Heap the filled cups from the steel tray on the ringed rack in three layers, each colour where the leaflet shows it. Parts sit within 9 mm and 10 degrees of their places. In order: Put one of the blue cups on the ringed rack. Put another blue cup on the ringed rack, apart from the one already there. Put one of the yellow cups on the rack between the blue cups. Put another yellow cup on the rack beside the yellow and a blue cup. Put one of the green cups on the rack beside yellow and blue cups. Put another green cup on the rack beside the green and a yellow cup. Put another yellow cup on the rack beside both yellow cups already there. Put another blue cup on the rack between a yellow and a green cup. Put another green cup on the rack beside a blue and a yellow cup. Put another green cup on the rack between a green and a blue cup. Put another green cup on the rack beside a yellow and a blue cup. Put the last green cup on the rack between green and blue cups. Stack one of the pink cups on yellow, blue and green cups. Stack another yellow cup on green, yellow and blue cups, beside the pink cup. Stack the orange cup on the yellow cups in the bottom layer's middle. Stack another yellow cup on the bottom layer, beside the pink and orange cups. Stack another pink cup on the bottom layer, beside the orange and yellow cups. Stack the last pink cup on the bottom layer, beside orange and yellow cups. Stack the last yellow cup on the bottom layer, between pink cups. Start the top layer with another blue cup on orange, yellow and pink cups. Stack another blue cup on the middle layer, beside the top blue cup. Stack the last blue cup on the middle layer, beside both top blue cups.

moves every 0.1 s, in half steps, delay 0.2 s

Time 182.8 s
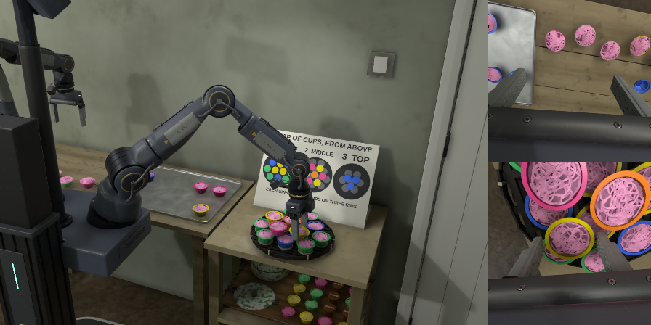C523 R548701582508600496546500589068e482594592 L334650690500600500405500530110e298564626

R496462502500500500504
R487446512500496500500
R472444529500490500500
R450458552500482500500
R433474571498476499500
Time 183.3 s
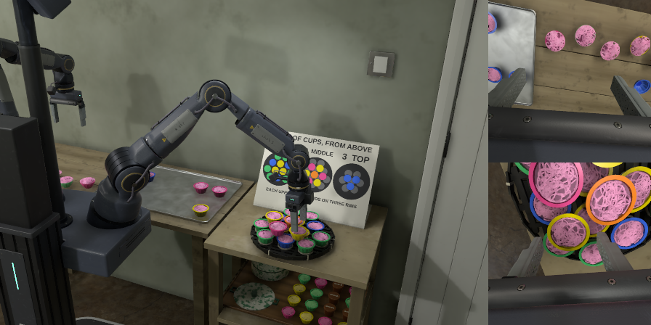C523 R545691585508600496543500590072e477588591 L334650690500600500405500530110e298564626

R426490582500470497500
R424500585500466497500
R427506577498464499500
R429506579500462500500
R434504573501464498500
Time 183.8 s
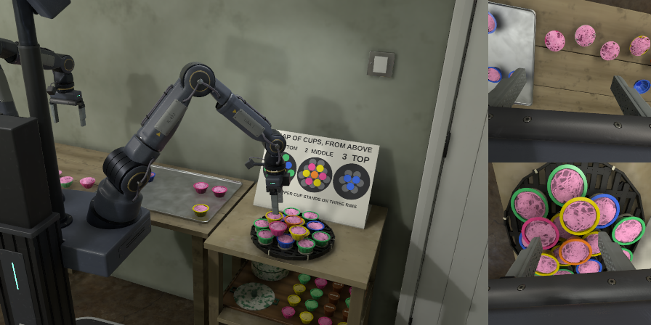C523 R529689604511599498520500598072e466579594 L334650690500600500405500530110e298564626

R437504570501464498500
R438504568500462497500
R441504565500462497500
R439504567501462498500
R441504565501464498500
